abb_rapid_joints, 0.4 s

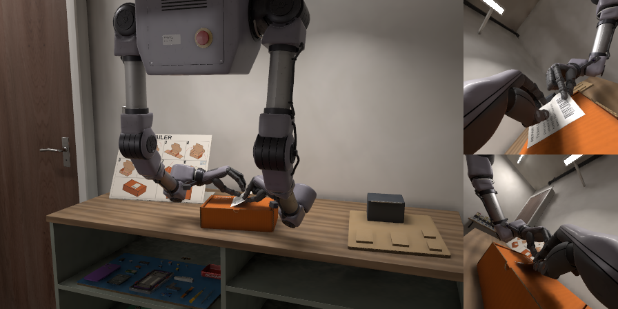R joints -17 -1 66 -75 71 50, 291 -23 105, 28 74 -61, 30 54 79, 0, tips 15 39 124, 21 49 125, 5 44 64, -12 42 57, -28 39 52. L joints -7 1 61 -85 79 54, 331 18 115, 16 -75 -64, -13 63 -77, 10, tips 15 -35 124, 22 -60 125, 5 -60 126, -12 -60 122, -31 -61 109. Torso joints 697. Base. Camera -1087 -524 498, 92 37 -17, 37 -93 -1
T_ROB_R: MoveAbsJ [-17.4,-1.3,66.3,-75.5,71.0,50.5], vmax, fine, tool0;
T_ROB_R: g_MoveTo 0.0;
T_ROB_R: Set_thumb [14.8,39.4,124.1];
T_ROB_R: Set_index [20.5,48.5,125.0];
T_ROB_R: Set_middle [5.0,44.2,64.4];
T_ROB_R: Set_ring [-11.6,41.8,57.5];
T_ROB_R: Set_little [-27.5,39.3,52.2];
T_ROB_L: MoveAbsJ [-6.6,0.6,61.0,-84.9,78.6,54.1], vmax, fine, tool0;
T_ROB_L: g_MoveTo 10.1;
T_ROB_L: Set_thumb [15.3,-34.6,124.5];
T_ROB_L: Set_index [21.6,-59.9,125.5];
T_ROB_L: Set_middle [5.0,-59.6,125.7];
T_ROB_L: Set_ring [-11.9,-60.1,121.8];
T_ROB_L: Set_little [-31.0,-61.1,109.5];
Set_torso [697.0];
Set_base [0.0,0.0,0.0];

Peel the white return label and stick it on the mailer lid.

T_ROB_R: MoveAbsJ [-17.1,-1.1,65.4,-75.2,71.1,49.9], vmax, fine, tool0;
T_ROB_R: g_MoveTo 0.4;
T_ROB_R: Set_thumb [14.8,38.4,124.1];
T_ROB_R: Set_index [20.5,49.6,125.0];
T_ROB_R: Set_middle [5.0,44.2,64.5];
T_ROB_R: Set_ring [-11.7,41.7,57.4];
T_ROB_R: Set_little [-27.8,39.2,52.2];
T_ROB_L: MoveAbsJ [-5.0,-0.5,56.4,-85.2,78.3,51.0], vmax, fine, tool0;
T_ROB_L: g_MoveTo 10.2;
T_ROB_L: Set_thumb [15.3,-33.8,124.7];
T_ROB_L: Set_index [21.7,-59.9,125.5];
T_ROB_L: Set_ring [-12.2,-60.0,121.8];
T_ROB_L: Set_little [-30.6,-61.1,109.5];
Set_base [0.0,-0.2,0.0];
